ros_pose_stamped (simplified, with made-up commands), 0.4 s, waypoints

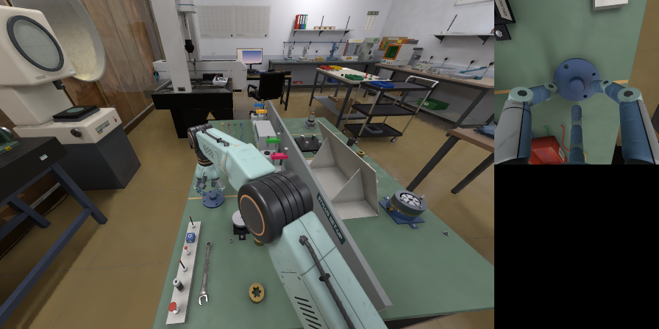R 549 339 63, 0 1 -100, 54 84 1, 46, tips 0 -31 146, 27 16 146, -27 15 147. Base. Camera 68 208 571, 79 -3 -62, -3 -100 0
pose: {position: {x: 0.5485, y: 0.3395, z: 0.0625}, orientation: {x: -0.283, y: -0.959, z: -0.004, w: 0.000}}
gripper: {position: 0.0462}
thumb: {thumb_x: 0.0000, thumb_y: -0.0312, thumb_z: 0.1464}
index: {index_x: 0.0268, index_y: 0.0158, index_z: 0.1464}
middle: {middle_x: -0.0269, middle_y: 0.0154, middle_z: 0.1465}
base: {forward: 0.0000, left: 0.0000, turn_left: 0.000}

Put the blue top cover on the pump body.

pose: {position: {x: 0.5514, y: 0.3407, z: 0.0276}, orientation: {x: -0.287, y: -0.958, z: -0.001, w: 0.003}}
gripper: {position: 0.0460}
index: {index_x: 0.0269, index_y: 0.0159, index_z: 0.1464}
middle: {middle_x: -0.0269, middle_y: 0.0159, middle_z: 0.1464}
base: {forward: 0.0000, left: -0.0002, turn_left: 0.000}
